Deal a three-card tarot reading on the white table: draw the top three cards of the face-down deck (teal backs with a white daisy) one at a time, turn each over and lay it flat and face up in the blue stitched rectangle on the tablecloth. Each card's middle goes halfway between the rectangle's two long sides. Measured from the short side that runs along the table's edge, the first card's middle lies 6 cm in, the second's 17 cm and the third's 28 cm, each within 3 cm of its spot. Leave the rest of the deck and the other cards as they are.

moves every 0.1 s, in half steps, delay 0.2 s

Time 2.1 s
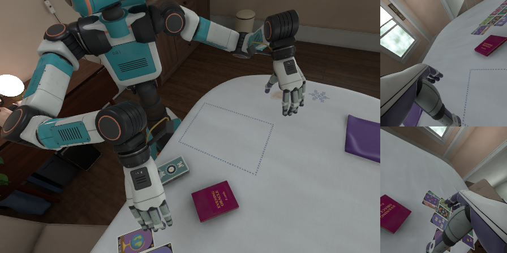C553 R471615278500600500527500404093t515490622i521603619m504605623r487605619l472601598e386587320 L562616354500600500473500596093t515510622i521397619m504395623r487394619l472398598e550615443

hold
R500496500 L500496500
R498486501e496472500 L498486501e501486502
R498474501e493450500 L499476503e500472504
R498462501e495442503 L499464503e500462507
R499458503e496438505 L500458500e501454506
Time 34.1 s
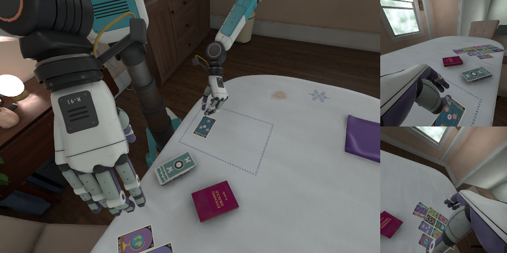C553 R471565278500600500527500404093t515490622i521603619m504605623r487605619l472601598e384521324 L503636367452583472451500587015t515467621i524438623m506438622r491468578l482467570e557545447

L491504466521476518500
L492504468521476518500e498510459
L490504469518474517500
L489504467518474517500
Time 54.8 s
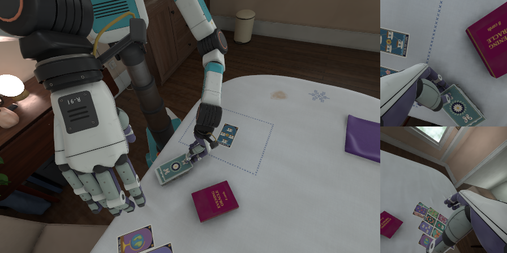C553 R471565278500600500527500404093t515490622i521603619m504605623r487605619l472601598e384520324 L483660325426556463450417475006t515463622i524441622m507442622r491469579l482468570e513597418

Lt499500500i500502500m500505500
Lt500495498m499502499
Lt501490495i499503499m499503497r500501496l501501497
L500496500t502486494i499504499m499504497l501501496
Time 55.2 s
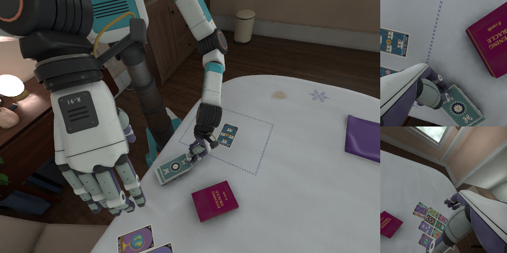C553 R471565278500600500527500404093t515490622i521603619m504605623r487605619l472601598e384520324 L483660325426556463450417475001t515461623i524444621m507446624r491469579l482468570e513597418

L498486501t502489495i499505498r500501496
L497472499t501490496i499506498m500506497r500501496l501501496
L494460499501500497500r500501496l501500496e514492496
L491452496503500493500r500501496l501500496
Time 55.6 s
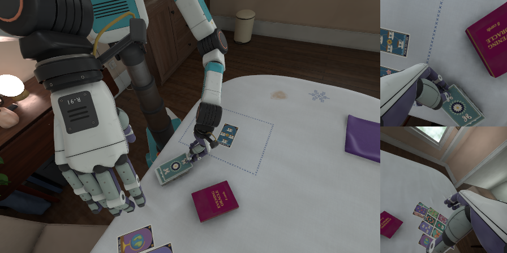C553 R471565278500600500527500404093t515490622i521603619m504605623r487605619l472601598e384520324 L483659325426556463450417475000t515458621i524444621m506446623r491470575l483469566e514597418

L486446492505500492500i499504499m499505498r500501496l501500496
L482442490505500492500r500501496l501500496
L480440491505500490500t501490496r500501496l500500497
L484442493507500489500m500505498r500501496l500500497
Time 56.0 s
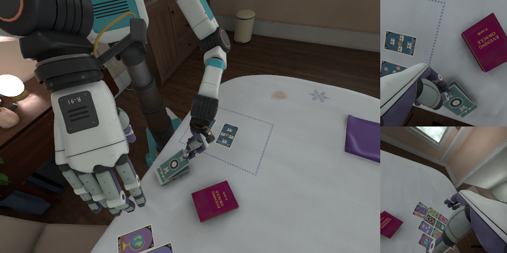C553 R471565278500600500527500404093t515490622i521603619m504605623r487605619l472601598e384521324 L481649324428559464447419474000t515458621i524446621m507447622r492471571l484469561e516596416

L491464496505500492500t501489496r500500496
hold
L498498501
Lm499505498r500499497
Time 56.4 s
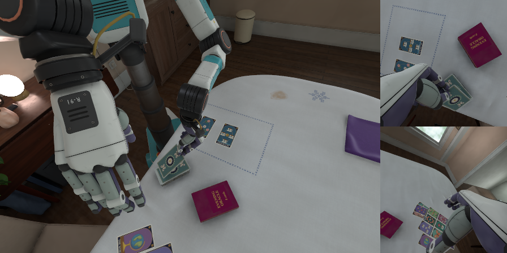C553 R471565278500600500527500404093t515490622i521603619m504605623r487605619l472601598e384520324 L478638323433566466441425470000t515458621i524446621m507447622r492472566l483469557e516594411

L500498500497502499500
L508492502493512493500
L517486504487522487500
L521484503483526484500
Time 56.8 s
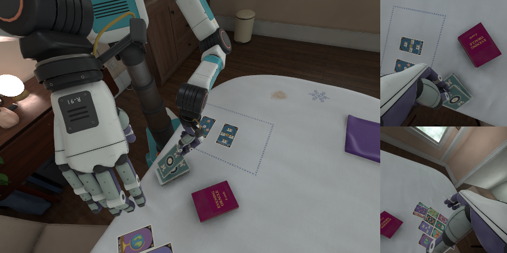C553 R471565278500600500527500404093t515490622i521603619m504605623r487605619l472601598e384520324 L478638323433566466441425471000t515458621i524446621m506447622r492471565l483469556e516594411

L522484505482528483500
L525484506482528483500
L525486506483526484500
L525488506483526484500e534480521
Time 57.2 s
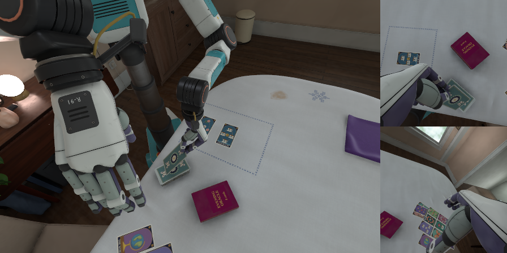C553 R471565278500600500527500404093t515490622i521603619m504605623r487605619l472601598e384520324 L482635324435570471429430492000t515458621i524446621m506447622r492471564l483469556e521591414

L525488506482526483500e535478523
L526488508482526483500
L528490506483526484500
L528492506483528484500
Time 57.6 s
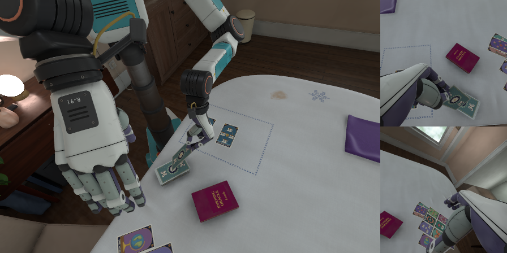C553 R471565278500600500527500404093t515490622i521603619m504605623r487605619l472601598e384520324 L488632325438574474421441517000t515458621i524446621m506447622r492471564l483469556e529587418

L529494508483528484500
L531496509483526484500
L533496508481526484500
L534496509481526484500
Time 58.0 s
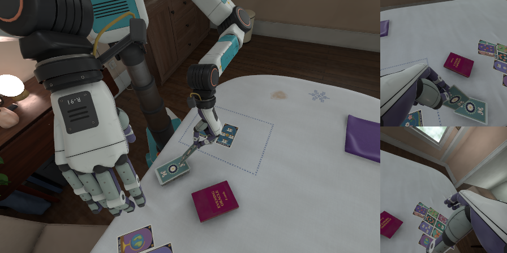C553 R471565278500600500527500404093t515490622i521603619m504605623r487605619l472601598e384520324 L495631326443579477421454541000t515458621i524446621m506447622r492471564l483469556e535583424

L535496511483526484500
L539496509483526484500
L539498509482526483500
L540498511482526483500
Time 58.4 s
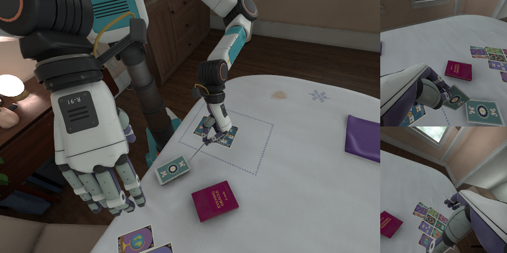C553 R471565278500600500527500404093t515490622i521603619m504605623r487605619l472601598e384520324 L503630328448582477427471562000t515458621i524446621m506447622r492471564l483469556e541577431

L540496511483526484500
L539498509483526484500
L537498510483526484500
L538498512482526483500
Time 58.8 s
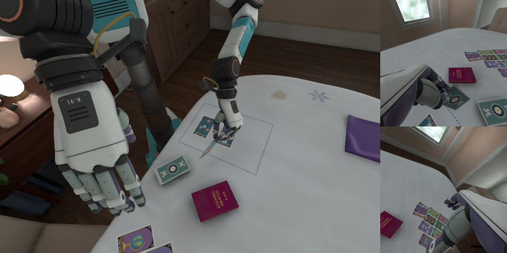C553 R471565278500600500527500404093t515490622i521603619m504605623r487605619l472601598e384520324 L512630330454586476439489579000t515458621i524446621m506447622r492471564l483469556e547570438

L537498510482526483500
L539502509483526484500
L540502511483526484500
L540502511483526484500
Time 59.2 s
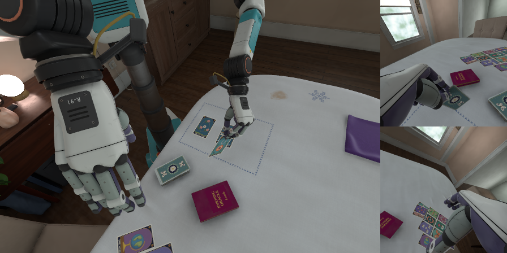C553 R471565278500600500527500404093t515490622i521603619m504605623r487605619l472601598e384520324 L520630332461588473456508590000t515458621i524446621m506447622r492471564l483469556e550563442

L540502511483526484500
L540504511483526484500
L539506509482526483500
L534506509481526484500
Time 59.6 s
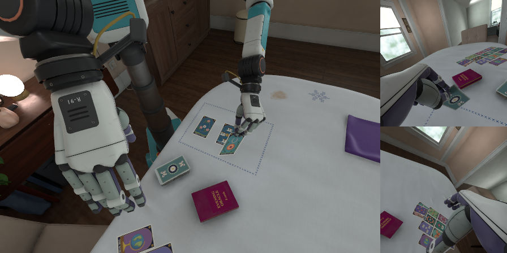C553 R471565278500600500527500404093t515490622i521603619m504605623r487605619l472601598e384520324 L529630334465589469477524594000t515458621i524446621m506447622r492471564l483469556e554555442

L530508510483528484500
L526510508483528484500
L520512506483526484500
L516518507485526483500
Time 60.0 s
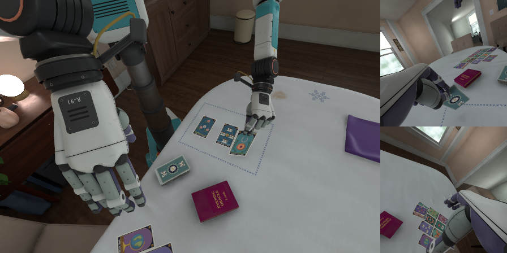C553 R471565278500600500527500404093t515490622i521603619m504605623r487605619l472601598e384520324 L538632336470588464501538592000t515458621i524446621m506447622r492471564l483469556e556550439

L515520505482526483500
L514524503482526483500
L516528507483524484500
L518534514488518491500
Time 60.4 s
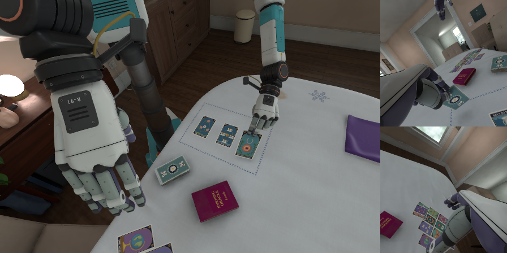C553 R471565278500600500527500404093t515490622i521603619m504605623r487605619l472601598e384520324 L542636337473586458525549584000t515458621i524446621m506447622r492471564l483469556e555553435

L521538527491510496500
L520538537493504500500
L520536539494500501500
L518536536497500502500
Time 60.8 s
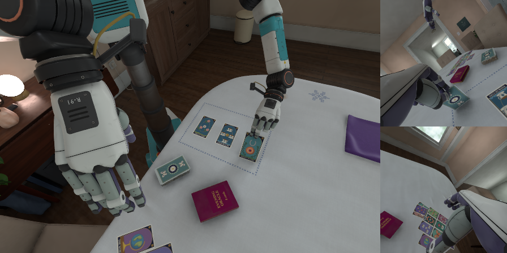C553 R471565278500600500527500404093t515490622i521603619m504605623r487605619l472601598e384520324 L546643340473584453540554573000t515458621i524446621m506447622r492471564l483469556e552560432

L516536533498500501500
L515536528
L513530525
L507516515
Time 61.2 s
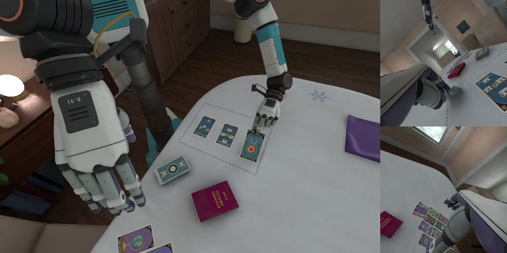C553 R471565278500600500527500404093t515490622i521603619m504605623r487605619l472601598e384520324 L550651348472582450540557571000t515459622i524447621m506447622r492471564l483469556e549566432

L501506506
hold
hold
L503510505t501491496i499502499m500504498r500500499
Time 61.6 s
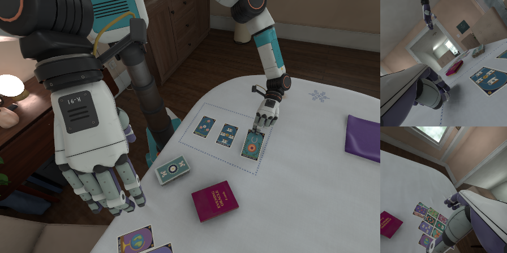C553 R471565278500600500527500404093t515490622i521603619m504605623r487605619l472601598e384520324 L552656352472582450540558571000t515459622i524447621m506447622r492471564l483469556e546570431

L507520512t500497499i500501500m500501500
L506524513t500500499i500499500m500499500r499500500
L506520510t500499500r499500500
L506512510t500499499i500499500m500499500r500500499
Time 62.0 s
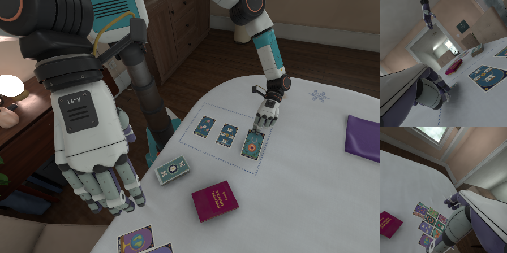C553 R471565278500600500527500404093t515490622i521603619m504605623r487605619l472601598e384520324 L553658353472582450540558571000t515461622i523447621m507447622r492471564l483469556e545572430

L506502510t500499499i500499500m500499499r500500499
L507498515t500501499i500497501m500497500
L510496520t500505499i500492502m500493500r500500503l500501504
L511490521t500510499i500490501m499488500r500499507l499500508
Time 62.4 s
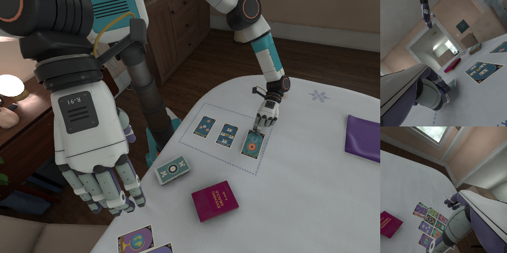C553 R471565278500600500527500404093t515490622i521603619m504605623r487605619l472601598e384520324 L554661355472582450540557571003t515463623i524445621m507445623r492471565l483469556e542575428

L511482521t500510500i500489501m500489500r500499505l500500506
L511470517t500510500i500490500m500490500r500499503l500498509
L507460512t500510501i500490500m500491501r500499503l500499506
L505450511t500511500i500489499m500490500r499499503l500499506
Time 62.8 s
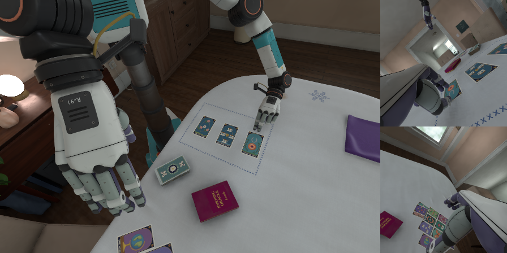C553 R471565278500600500527500404093t515490622i521603619m504605623r487605619l472601598e384520324 L557659360472582450540557572022t515471622i524435623m506433622r492471571l482469562e545572432

L505444511t500511500i500489499m500489500r499499503
L505438511t500511500i500489499m500489500r499499503
L505434511t500509500i500492499m500491500l500499502
L505430511m500495500r500500501
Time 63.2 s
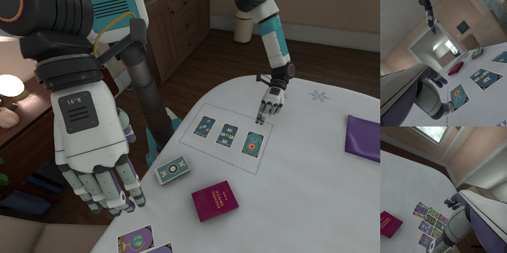C553 R471565278500600500527500404093t515490622i521603619m504605623r487605619l472601598e384520324 L558648362472582450540557572048t515484622i524421624m506421623r491469576l482469568e551562439

L504428510
L505426508i500499500
L505430508
L501458506
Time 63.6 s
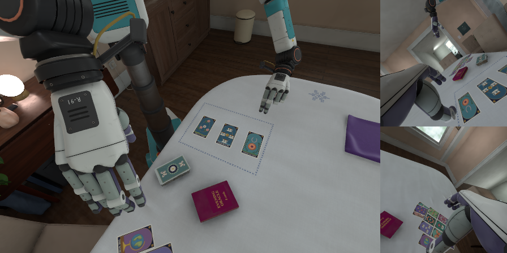C553 R471565278500600500527500404093t515490622i521603619m504605623r487605619l472601598e384520324 L559633364472582450540557572064t515492622i524413623m506413623r491469578l481468570e556548447

L499486503
hold
hold
hold
